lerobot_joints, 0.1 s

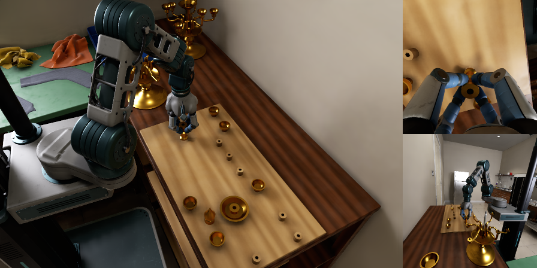R joints 44 -85 25 120 0 35 -80, 431 106 70, 0 0 -100, -52 85 0, 17, tips 0 -17 157, 17 0 157, 0 19 157, -18 0 158. Torso joints 591. Base. Camera 223 -656 853, 24 65 -72, 94 -35 -1
{"j1.pos": 44.2, "j2.pos": -85.4, "j3.pos": 24.7, "j4.pos": 120.3, "j5.pos": -0.1, "j6.pos": 35.2, "j7.pos": -80.2, "grip.pos": 10, "thumb_x.pos": 0.0, "thumb_y.pos": -17.0, "thumb_z.pos": 156.9, "index_x.pos": 17.4, "index_y.pos": 0.0, "index_z.pos": 157.5, "middle_x.pos": 0.0, "middle_y.pos": 18.7, "middle_z.pos": 157.2, "ring_x.pos": -17.8, "ring_y.pos": 0.0, "ring_z.pos": 157.7, "t1.pos": 591.2, "forward.pos": 0.0, "left.pos": 0.0, "turn_left.pos": 0.0}

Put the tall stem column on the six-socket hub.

{"j1.pos": 43.9, "j2.pos": -85.3, "j3.pos": 20.8, "j4.pos": 120.0, "j5.pos": -0.1, "j6.pos": 39.4, "j7.pos": -81.5, "grip.pos": 0, "thumb_x.pos": 0.0, "thumb_y.pos": 12.0, "thumb_z.pos": 136.8, "index_x.pos": -26.6, "index_y.pos": 0.0, "index_z.pos": 121.5, "middle_x.pos": 0.0, "middle_y.pos": -23.3, "middle_z.pos": 123.2, "ring_x.pos": 26.2, "ring_y.pos": 0.0, "ring_z.pos": 121.7, "t1.pos": 591.3, "forward.pos": -0.1, "left.pos": 0.0, "turn_left.pos": 0.0}
